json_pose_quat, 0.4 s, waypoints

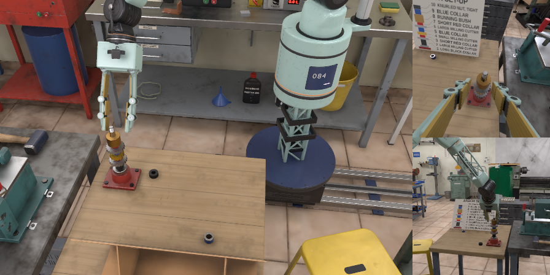R 491 -839 219, 60 -17 -78, -28 -96 -1, 58. Base. Camera 1429 -724 994, -73 13 -68, 17 99 0
{"arm": {"position": [0.491, -0.839, 0.219], "rotation": [0.044, 0.933, -0.137, 0.330], "gripper": 0.058}, "base": [0.000, 0.000, 0.000]}

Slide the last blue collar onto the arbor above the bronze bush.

{"arm": {"position": [0.494, -0.762, 0.226], "rotation": [0.047, 0.934, -0.236, 0.265]}}
